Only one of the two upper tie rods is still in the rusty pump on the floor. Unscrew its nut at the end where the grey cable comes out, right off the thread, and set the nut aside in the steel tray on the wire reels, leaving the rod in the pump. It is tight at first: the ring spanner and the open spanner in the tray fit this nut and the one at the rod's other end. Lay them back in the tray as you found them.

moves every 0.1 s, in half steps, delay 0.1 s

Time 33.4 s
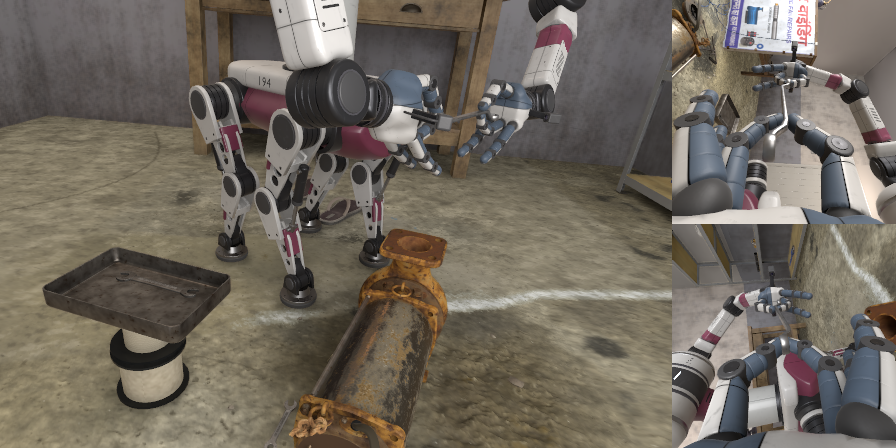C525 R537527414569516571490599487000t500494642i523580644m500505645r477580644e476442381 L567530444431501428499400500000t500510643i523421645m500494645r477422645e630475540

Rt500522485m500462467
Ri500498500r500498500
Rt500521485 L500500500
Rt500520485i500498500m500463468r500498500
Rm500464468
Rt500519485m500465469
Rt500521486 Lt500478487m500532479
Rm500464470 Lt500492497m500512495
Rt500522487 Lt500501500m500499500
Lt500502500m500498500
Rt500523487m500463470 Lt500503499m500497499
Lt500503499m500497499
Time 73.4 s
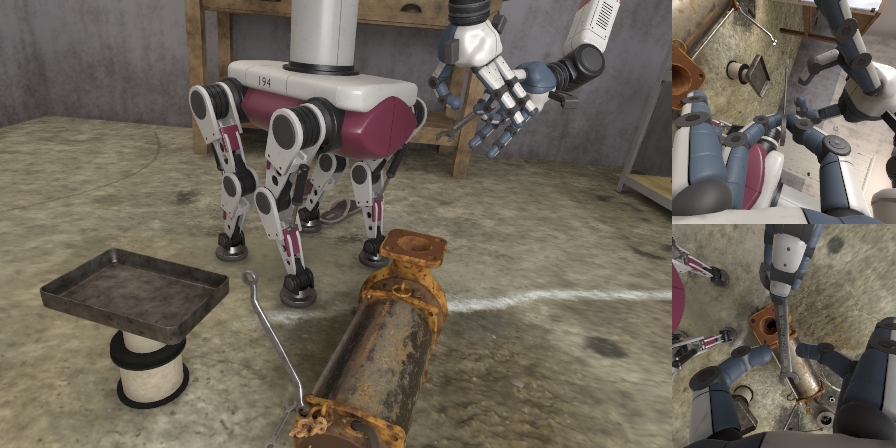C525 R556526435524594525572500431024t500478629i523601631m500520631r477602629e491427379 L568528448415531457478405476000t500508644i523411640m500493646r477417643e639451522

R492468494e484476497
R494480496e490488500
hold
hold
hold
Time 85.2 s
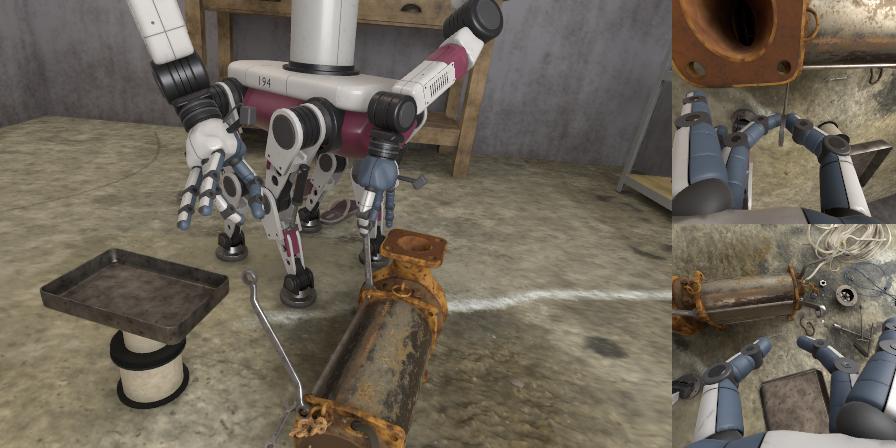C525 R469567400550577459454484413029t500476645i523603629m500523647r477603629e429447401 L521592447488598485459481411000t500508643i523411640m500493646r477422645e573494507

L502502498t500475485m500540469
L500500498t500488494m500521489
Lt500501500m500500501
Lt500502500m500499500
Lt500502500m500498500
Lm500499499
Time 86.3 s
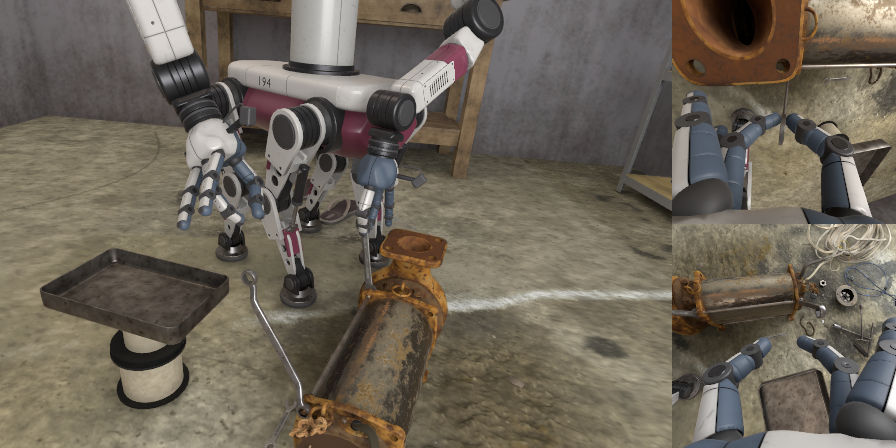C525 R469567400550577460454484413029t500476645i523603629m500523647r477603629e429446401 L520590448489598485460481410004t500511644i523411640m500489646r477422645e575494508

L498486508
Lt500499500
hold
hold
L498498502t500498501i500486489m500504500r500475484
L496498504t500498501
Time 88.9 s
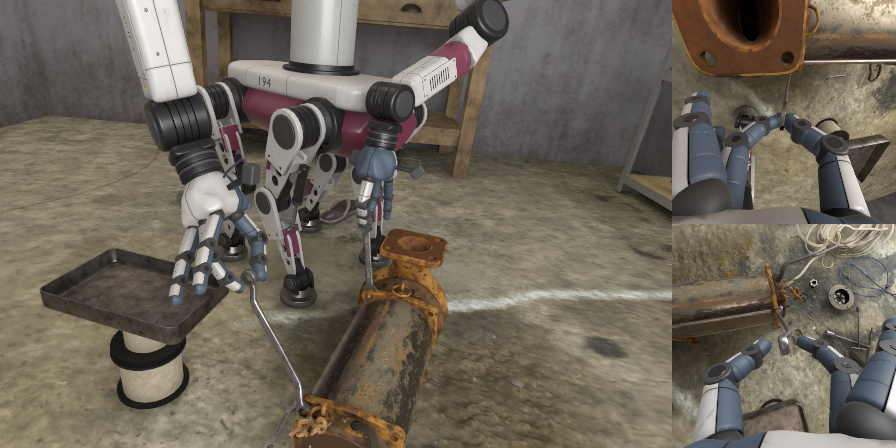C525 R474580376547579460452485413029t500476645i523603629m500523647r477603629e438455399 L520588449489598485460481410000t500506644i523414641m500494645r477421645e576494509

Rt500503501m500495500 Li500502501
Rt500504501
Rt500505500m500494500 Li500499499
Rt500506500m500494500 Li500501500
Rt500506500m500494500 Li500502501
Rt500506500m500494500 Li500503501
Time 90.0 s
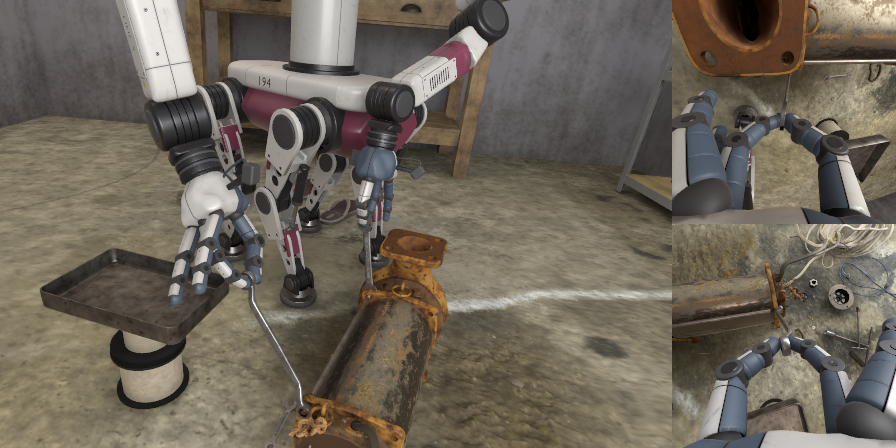C525 R473580376547579460452485413003t500488646i523603629m500509648r477603629e438455399 L520588450489598485460481410000t500506644i523422645m500494645r477422645e576494509

Ri500496503m500491495r500496503
Rt500507498i500495504m500491497
Rt500507498i500496503r500497503
Rt500508498i500496503m500491497r500496504
Rt500508497i500496503m500490495r500494505
R500502498500500504500t500508497i500496503m500488494r500498502 L502500498502500502500
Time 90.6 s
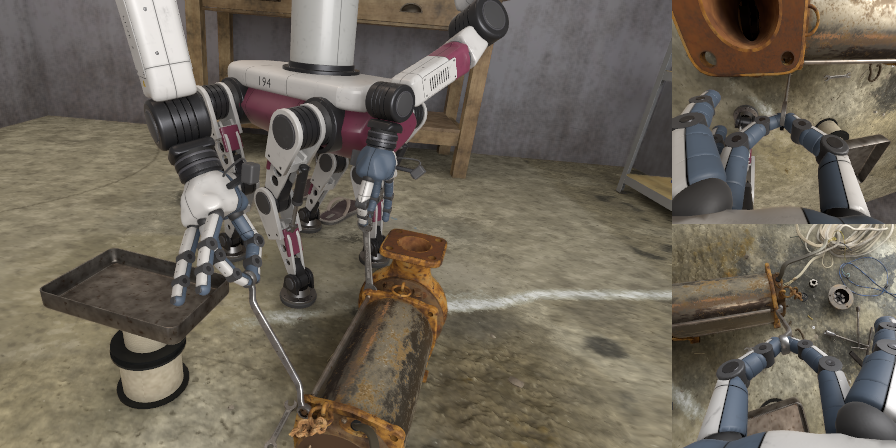C525 R473580376547579460452485413000t500491644i523596634m500506646r477598634e438455399 L520588450489598485460481410000t500506644i523423645m500494645r477422645e576494509

R500502500502500510500t500508496i500496503m500486493 L508500496504500508500
R498502502505500514500t500509496m500485493 L514498495504500510500
R498502502505498516500t500510496m500484492 L514498495504500510500
R496502502505498516500t500510495i500498501m500483491 L510500494502500508500
R496502502505498516500t500511495i500496503m500482491r500499500 L510500496502500506500
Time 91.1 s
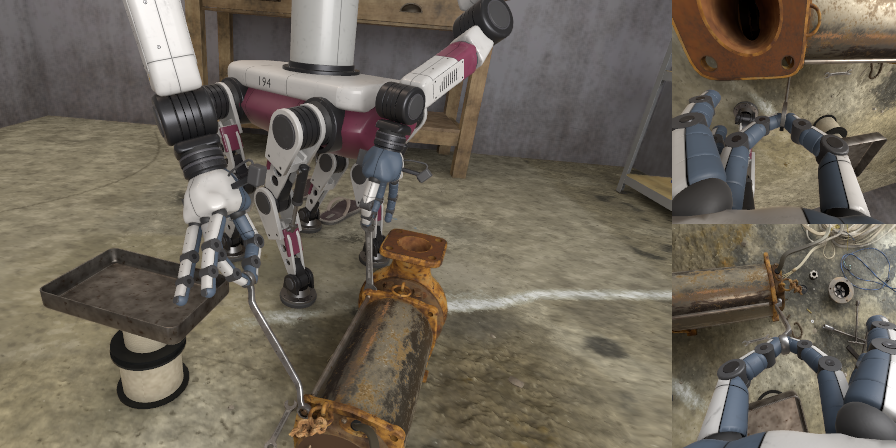C525 R473580377540584463454483413000t500492644i523592637m500505646r477595636e438453397 L522587449482598487461481410000t500506644i523423645m500494645r477422645e579493509

R496502504505498516500t500511495i500494504m500481490r500498501 L510500496502500504500
R494502504505498516500t500512495i500494504m500480489r500497502 L508500496502500504500t500486492m500523487
R494502504503500512500t500512494i500495503m500479488 L506500496502500504500t500483490i500499500m500527483
Rt500513494m500478487 Lt500480488m500531479
R494502504502500504500t500513493m500477486r500504497 Lt500477486m500535476
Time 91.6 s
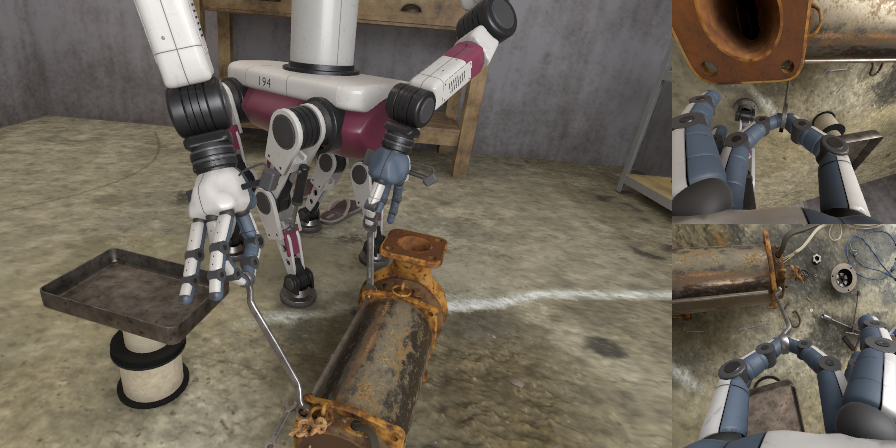C525 R473580377529590467458481411000t500493644i523585642m500504646r477588640e440450395 L523587448477597489461481410000t500506644i523422645m500494645r477422645e581493509

Rt500514493i500500499m500476485 Lt500475484m500538472
Ri500501499m500475484 Lt500473482m500541468
Rt500515492i500502499m500474484r500505496 L506500498
R492504504t500516492m500472483 L508500496500500502500
R488506505502500504500t500517491m500471482 L510500496500500504500
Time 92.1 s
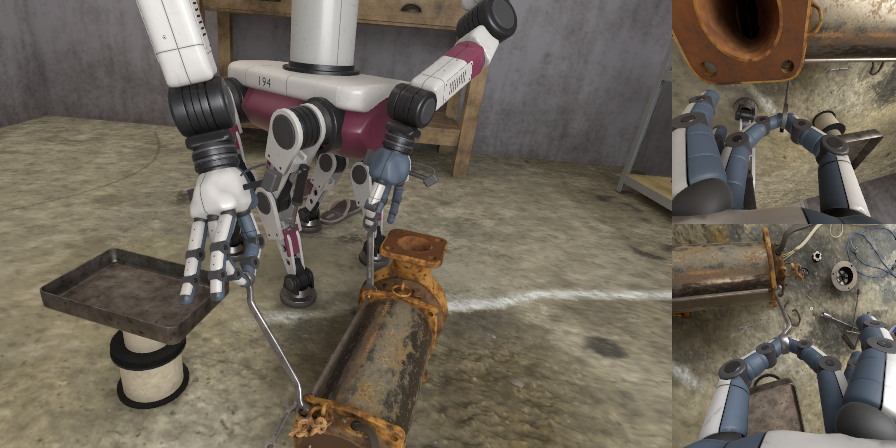C525 R472580377529590467458481411000t500493643i523586641m500504646r477588640e440450395 L523587448477597489461481410000t500506643i523422645m500495645r477422645e581493508

R486508505m500470481 L512500495502498504500
R486508507502500504500t500518490i500499500m500469479r500504497 L514500495502498504500
R484510507502500506500 L516498493500498504500
R482510509504500506500t500519489i500499501m500468478 L518498491500498506500
Rt500520488i500499501m500467477
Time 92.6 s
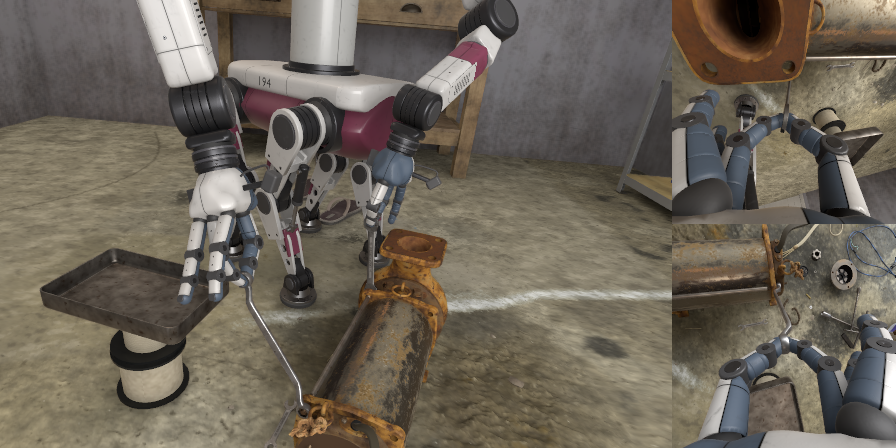C525 R472580377527590467459480411000t500494643i523585641m500504646r477589640e440450395 L524587448474596491462481410000t500505643i523422645m500496645r477422645e581493508

Ri500498501m500466476r500503498
Rt500521487m500465475
hold
Rt500522486i500499501m500464473
R482510509t500523486i500498501m500463472r500501499 L518498491
R478512509t500524485m500462471 L520498491500496502500
R475514511t500524484i500498501m500461469 L523498489500496504500
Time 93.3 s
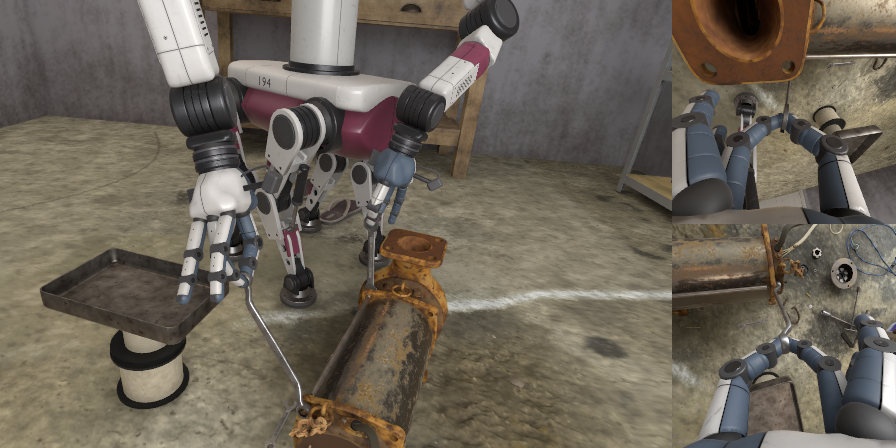C525 R472581377527591467459480411000t500494643i523583643m500504646r477589640e440450395 L524587448472596492461481410000t500505643i523422645m500496645r477422645e582493508

R473516511 L525498489500496506500
R471518513t500525483i500498501m500460467r500503498 L529498487500496506500
R469518513 L531498487500496506500
R467518512 L531498487
hold
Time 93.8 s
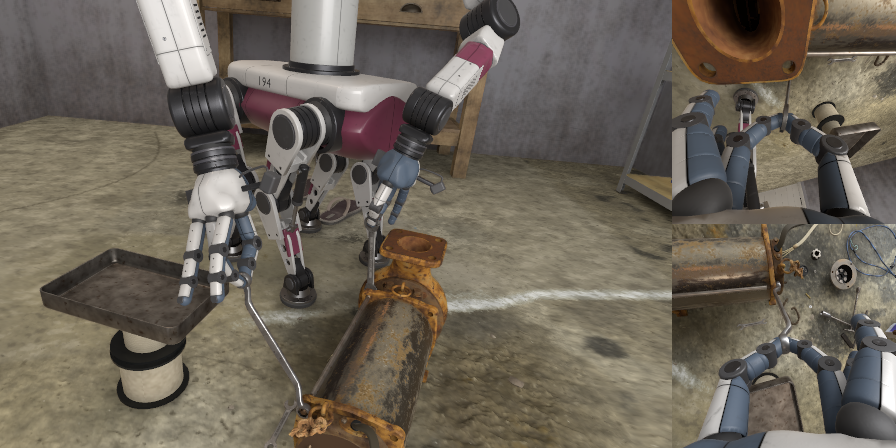C525 R471581377528590467459480411000t500494643i523580644m500504645r477587641e440450395 L524587448466594494463481409000t500505643i523422645m500495646r477422645e582493508

R469518513t500526483i500498501m500459467r500502499
hold
hold
R467520514 L531498485498496500500
R465520514504500504500 L533498486
R463520514 L535498486500496502500
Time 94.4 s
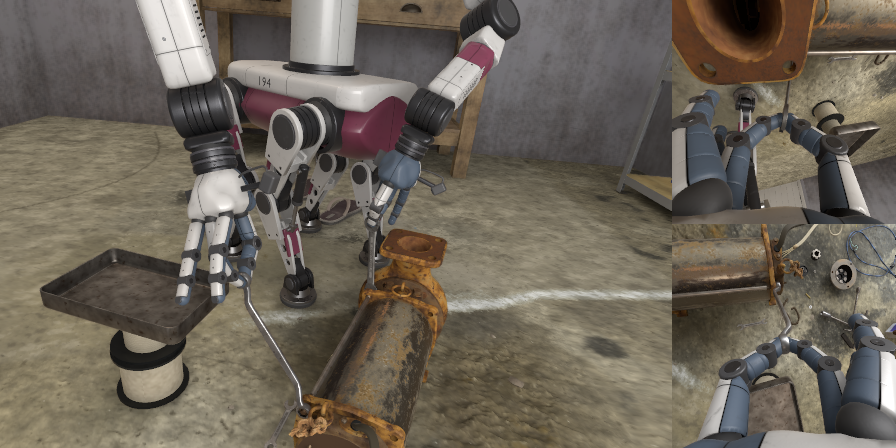C525 R471581377528590467459480411000t500494643i523578645m500504646r477589640e440451395 L524587448465594494463481409000t500505643i523422645m500495646r477422645e582493508

R463522514
R461522516504500504500 L537496484500496502500
R461524516
L537498484
R461522516 Lm500541466
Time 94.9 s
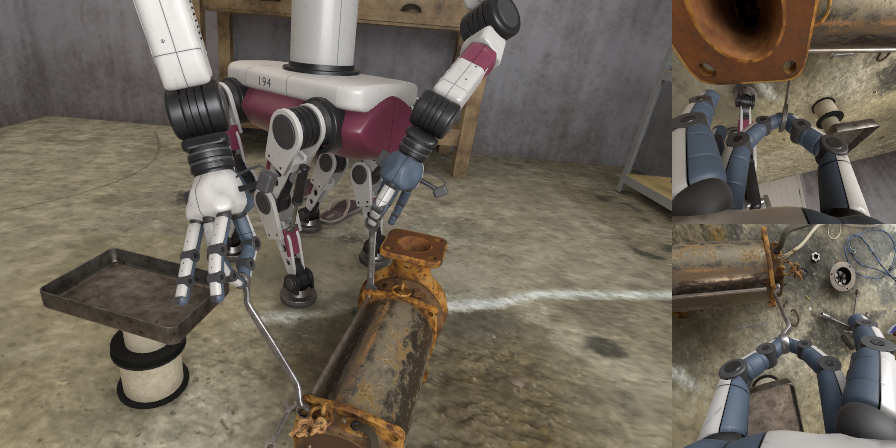C525 R471581377530589466458480411000t500494643i523578645m500504646r477589640e440451396 L524587448462592496463481409000t500506644i523422645m500495646r477422645e582492508

hold
hold
R459524516e492510510 L539498484498496498500
R457524518506500506500 L541498484498496500500
R457526518506500504500 L541498482498496500500
R455526518504500504500
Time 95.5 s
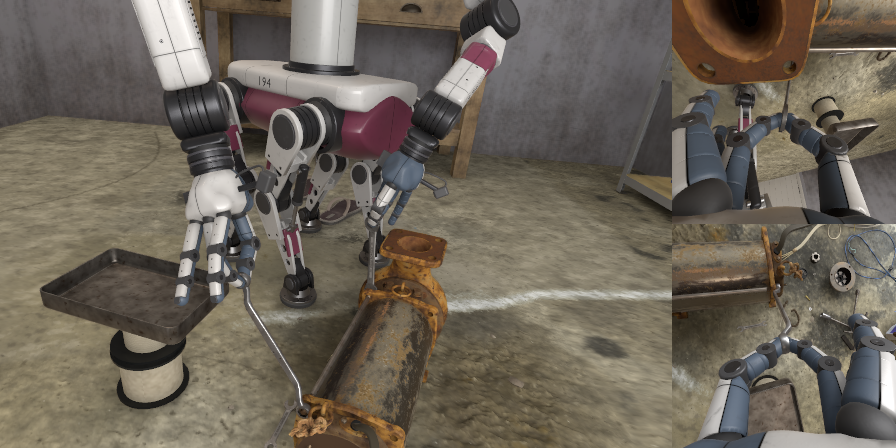C525 R471581377530589466458480411000t500494643i523578645m500504646r477589640e439451396 L525587448461592496463481409000t500506644i523422645m500495646r477422645e582492508

L541498482498496498500
hold
hold
hold
R455526518 L543498482
R455526520506500506500 L543498482498496498500
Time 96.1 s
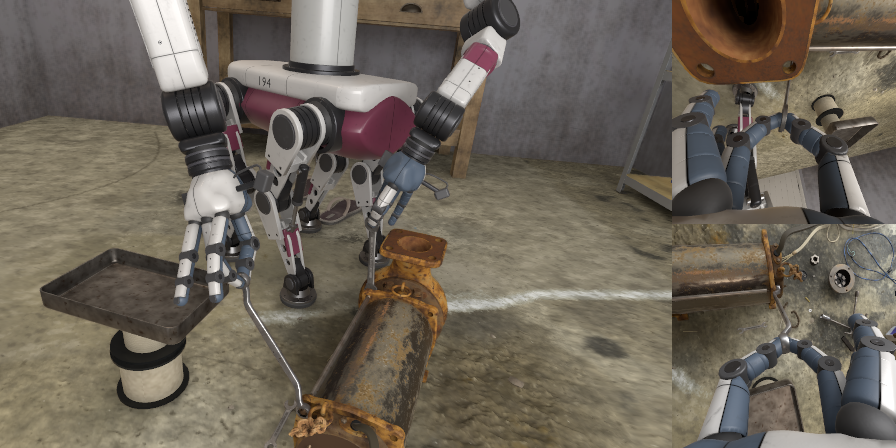C525 R471581377531588465458480412000t500494643i523578645m500504646r477589640e438452397 L525587448459591497464481409000t500506644i523422645m500494646r477422645e582492508

L543498482
R455526520
hold
hold
hold
R453526520506500506500
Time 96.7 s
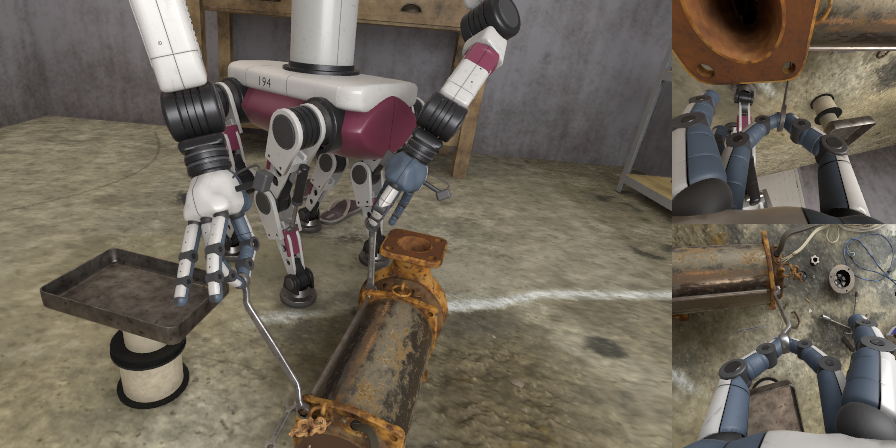C525 R471581377532588465458480412000t500494643i523578645m500504646r477589640e438452397 L525587447458591497465481408000t500506644i523422645m500494647r477422645e582492508

hold
R453528522
hold
hold
R453526520506500504500
R453526520504500500500
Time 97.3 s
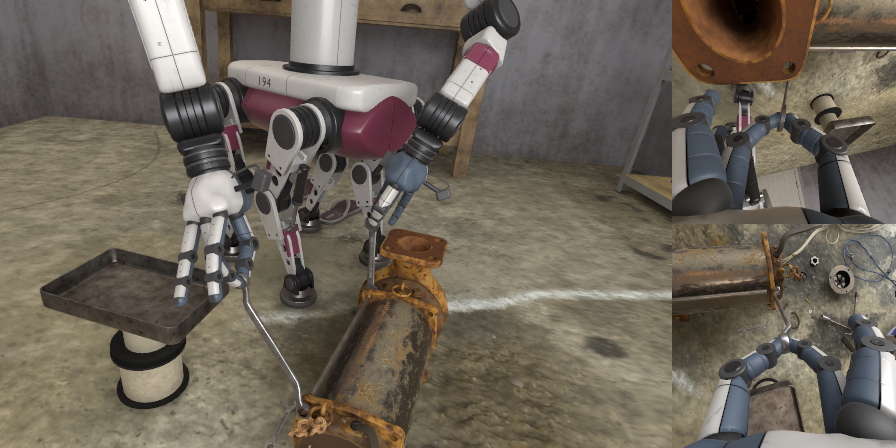C525 R471581377533587464457480412000t500494643i523578645m500504646r477589640e438452397 L525587447458591497465480408000t500506644i523422645m500494647r477422645e582492508

R453526520502500498500
R453526520502500498500
R453526520502500498500
R455526520504500500500
R455526520504500502500
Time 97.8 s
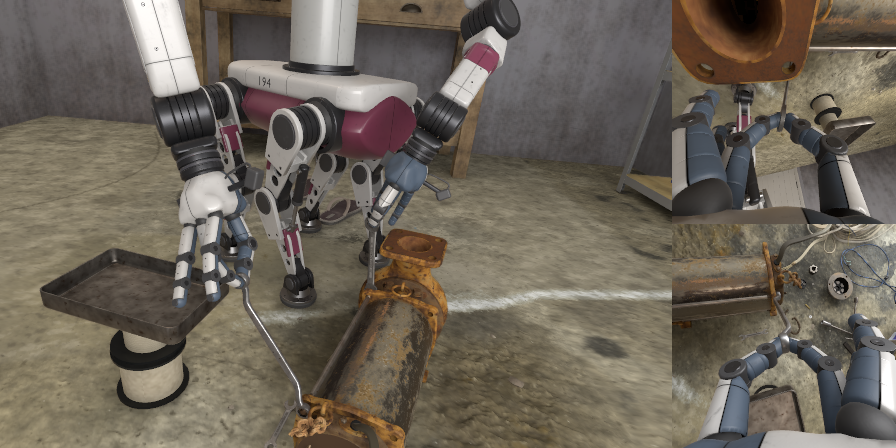C525 R470581377539584462456481412000t500494643i523578645m500504646r477589640e437454399 L525587447458591497465480408000t500506644i523422645m500493647r477422645e582492508

hold
hold
R455526520506500504500
R455526522504500502500
R453528522504498500500 L539500486496498492500
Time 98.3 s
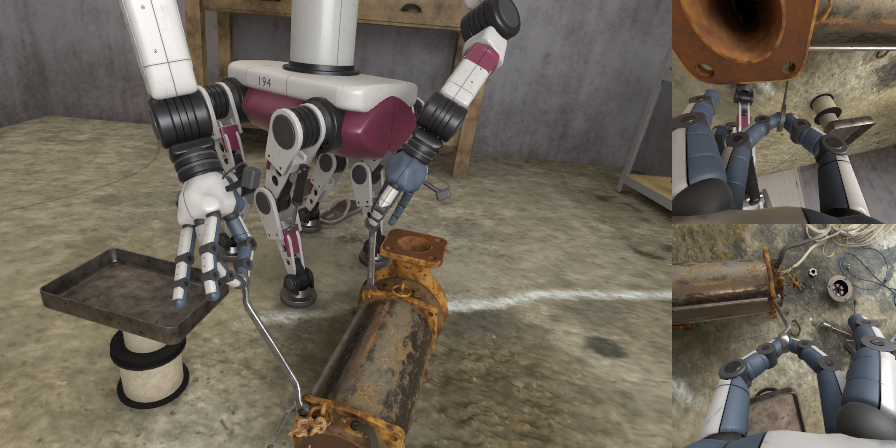C525 R470581377541583461455481413000t500494643i523578645m500505646r477589640e437455399 L525587447458591497465480408000t500506644i523422645m500493647r477422645e582492508

R453528522504498500500
hold
hold
R455526522506500504500
R455526522504500502500
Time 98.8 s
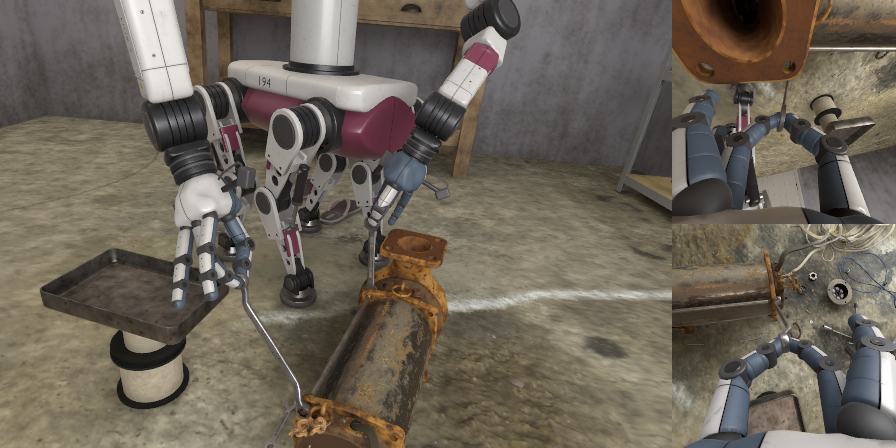C525 R470582377544581460455481413000t500494643i523578645m500505646r477589640e437456400 L525587447459591496465480408000t500506644i523422645m500493647r477422645e582493508

R453528522
R453528524504498502500
hold
R455528522504500502500
R455528522
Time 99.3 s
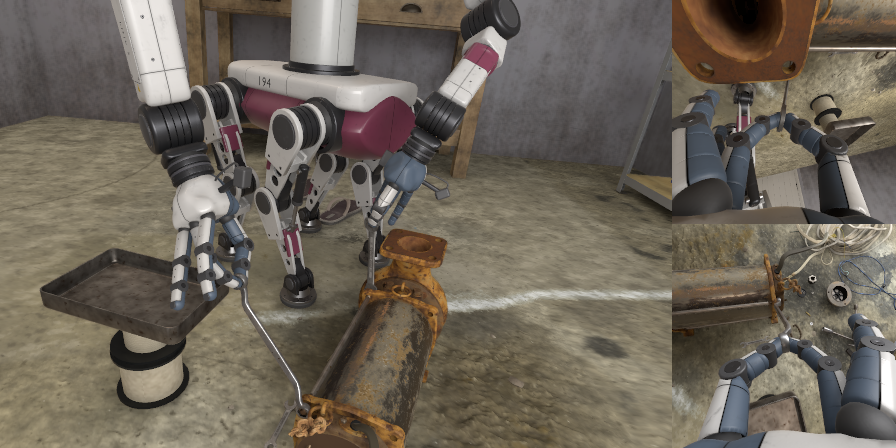C525 R470582378546579459454482413000t500494643i523578645m500505646r477589640e437457400 L525587447459591496465480408000t500506644i523422645m500493647r477422645e582493508

hold
hold
R455526522
R455528522506498504500
R453528524506498502500
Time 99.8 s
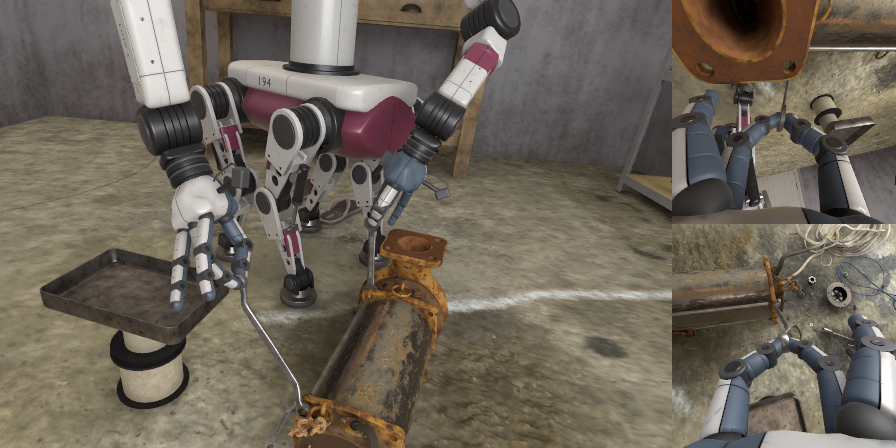C525 R469582378547578459454482413000t500494643i523578645m500505646r477589640e437458401 L525587447459591496465480408000t500506644i523422645m500493647r477422645e582493508

R453530524
R453530524504500504500
R455528524504500504500
R455530524504498502500
R453530524
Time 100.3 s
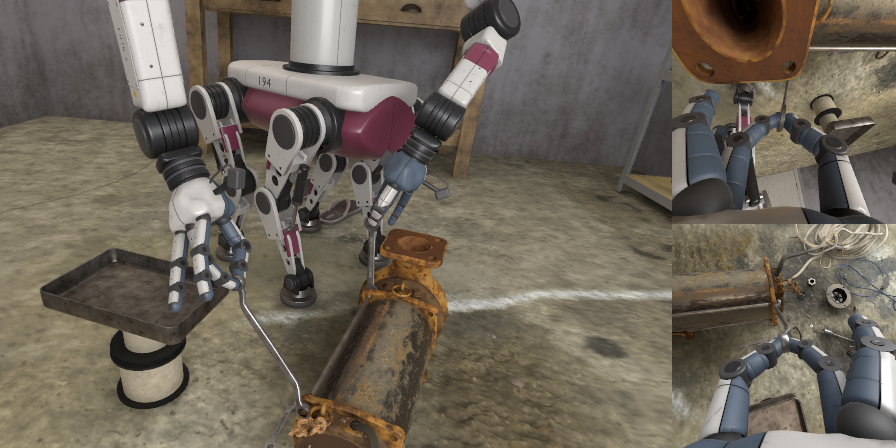C525 R469583378549576458453482413000t500494643i523578645m500505646r477589640e438459401 L525587447459591496465480408000t500506644i523422645m500493647r477422645e582493508

hold
hold
hold
R457528522506500504500
R455528522
R455530522506498504500
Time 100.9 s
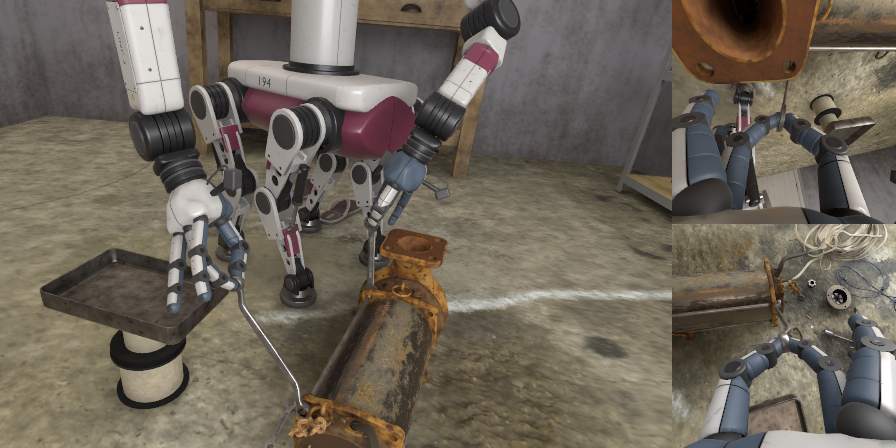C525 R468583378551575457453483413000t500494643i523578645m500505646r477589640e438460402 L525587447459591496465480408000t500506644i523422645m500493647r477422645e582493508

R455530524506498504500
R455530524504498504500
R455532524504498504500
R455532524
R455530522506500502500
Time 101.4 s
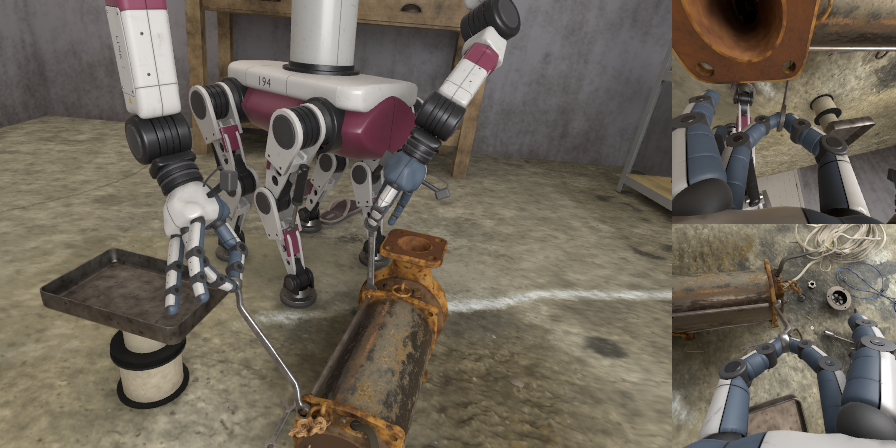C525 R467584379552574457453482413000t500494643i523578645m500505646r477589640e438462403 L525587447459591496465480408000t500506644i523422645m500493647r477422645e582493508

R455530522
R457530522504498504500
hold
R459528522
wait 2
R459530522506500504500
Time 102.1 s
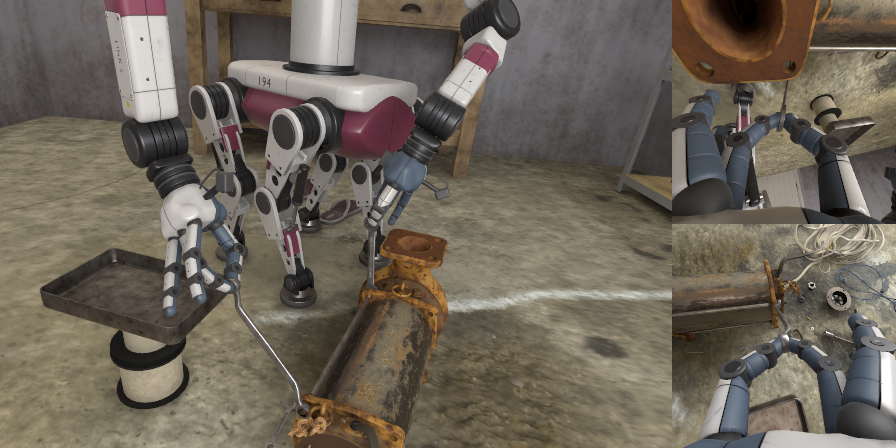C525 R467585379553572456453483414000t500494643i523578645m500505646r477589640e439463403 L525587447459591496465480408000t500506644i523422645m500493647r477422645e582493508

R457530522
R457532522506498504500
R457532522506498504500
R457532522504498502500
R459532522
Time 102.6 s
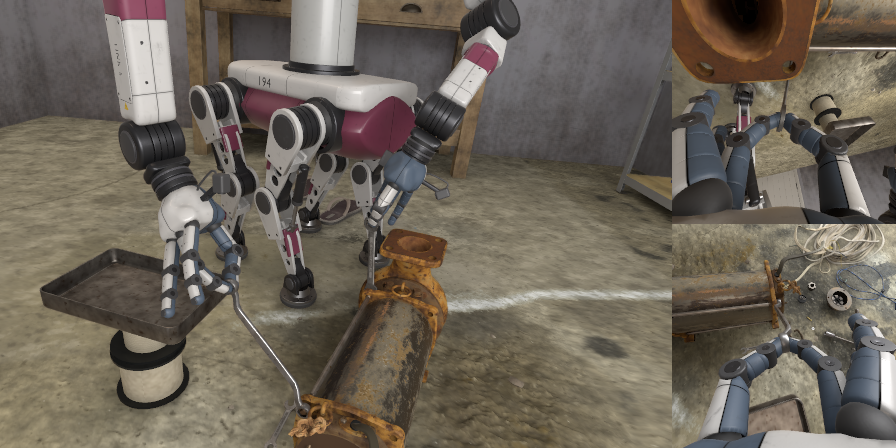C525 R466586379555571456452484414000t500494643i523578645m500505646r477589640e439465404 L525587447459591496465480408000t500506644i523422645m500493647r477422645e582493508

R459532522
R459530522506500504500
R459530522506500502500
R461532522504498502500
R461532522
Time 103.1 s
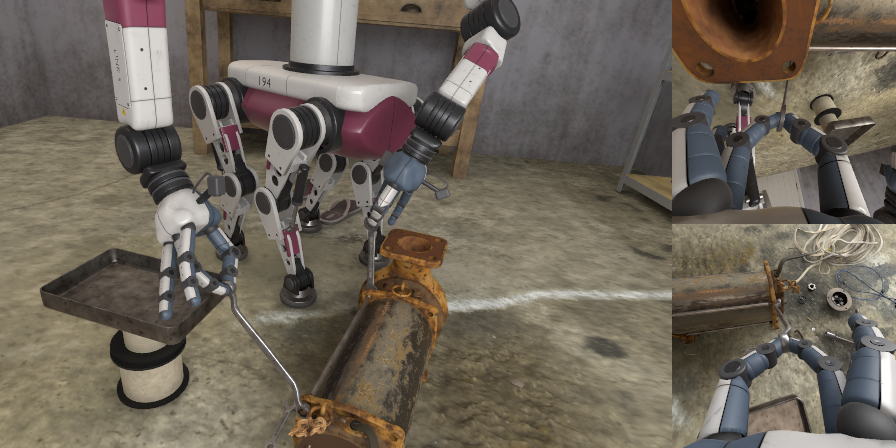C525 R465587380557569455452484414000t500494643i523578645m500505646r477589640e440468406 L525587447459591496465480408000t500506644i523422645m500493647r477422645e582493508

R461530520
R461530520506498504500
R461530520504498502500
R463530520
R463530520504500504500
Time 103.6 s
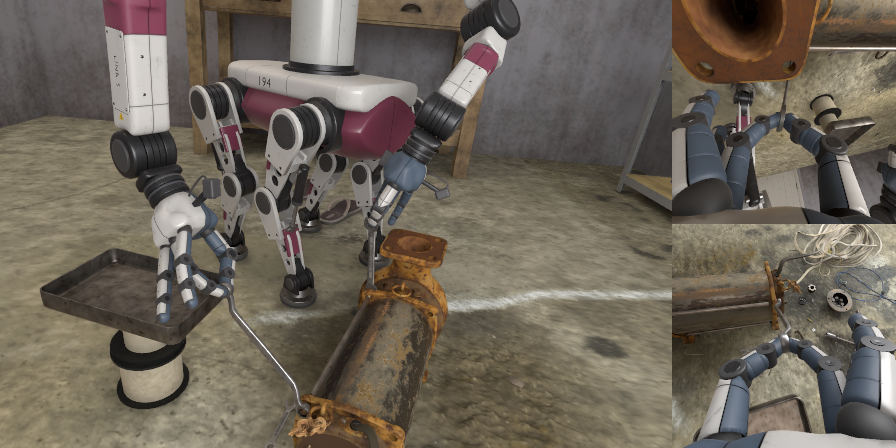C525 R464588380558568455452484414000t500494643i523578645m500505646r477589640e440470407 L525587447459591496465480408000t500506644i523422645m500493647r477422645e582493508

R463530520504500502500
R463530520
hold
hold
hold
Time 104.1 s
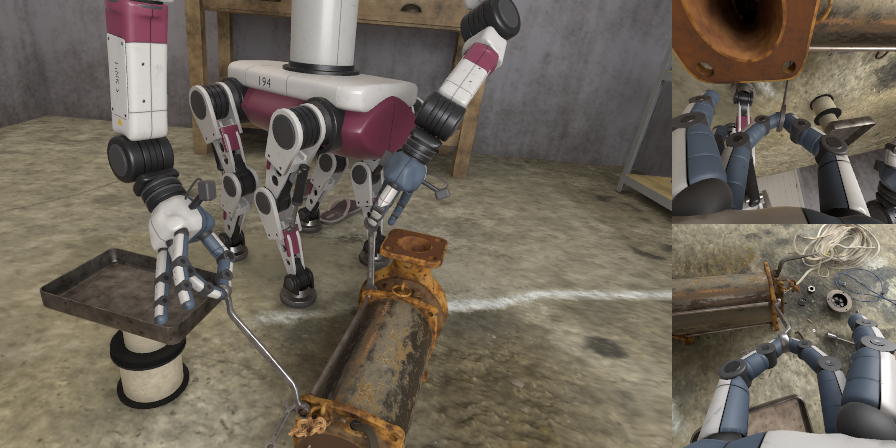C525 R463589380559566454451484414000t500494643i523578645m500505646r477589640e441472409 L525587447459591496465480408000t500506644i523422645m500493647r477422645e582493508

R465528520506498506500 L539498486496498492500
R465532520
R465534520 L537498486496500492500
R465534518
R467534518 L535498486
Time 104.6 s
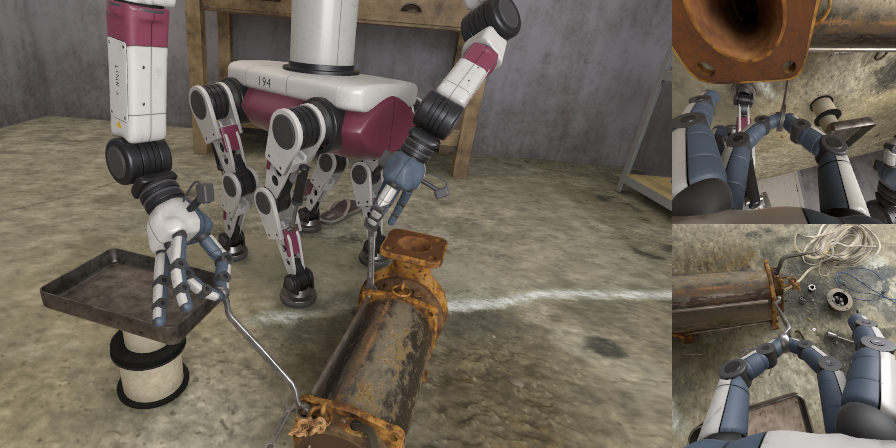C525 R462590381559566454451485414000t500494643i523578645m500504646r477589640e441474410 L525587448460592495465480409000t500506644i523422645m500493647r477422645e583493509

R467536518 L535498486498498492500
R469536519 L533498486
R469534517 L533500488496500492500
R471534517 L533500488496500492500
R473534517
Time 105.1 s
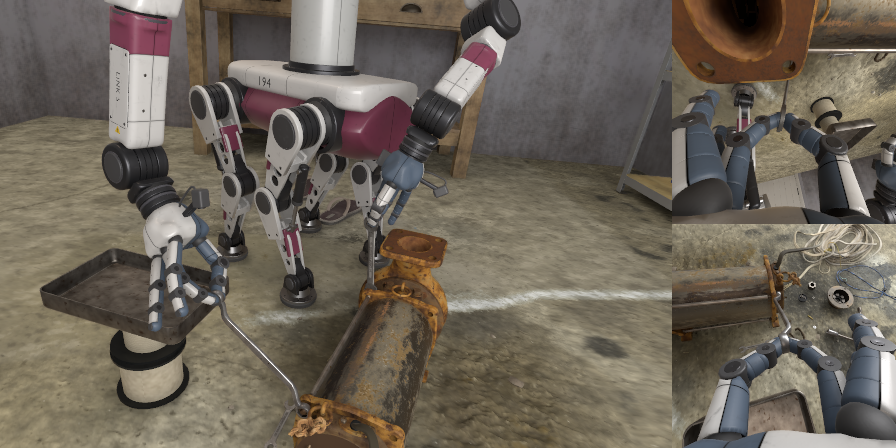C525 R460592381559566455451485414000t500494643i523578645m500504646r477589640e442476412 L524587448462592495464480409000t500506644i523422645m500493647r477422645e583493508

hold
R477528515
hold
hold
L533500488
R477528515 L531500487
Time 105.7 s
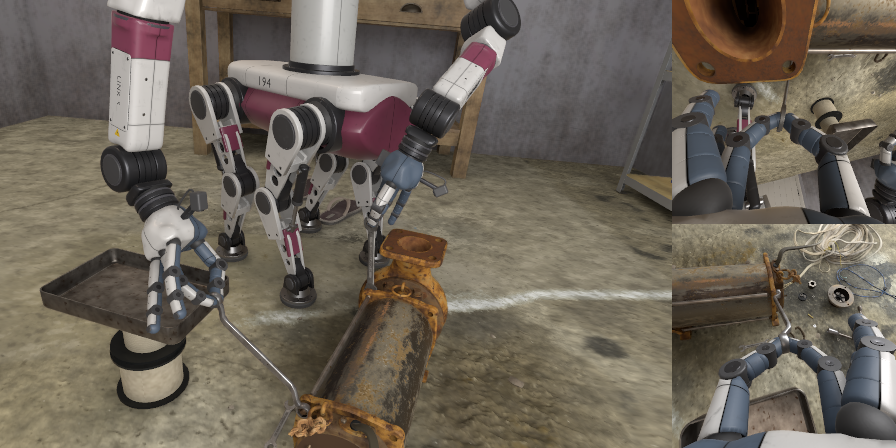C525 R460593381559566454451485414000t500494643i523578645m500504646r477589640e443478413 L524587448462592495464480409000t500506644i523422645m500493647r477422645e583493508

R475532515 L531500487496498492500
R475536517506498508500 L529500487
R475538517508498510500
R475538515508500510500 L529500487498500494500
R477538515 L529500489496500492500
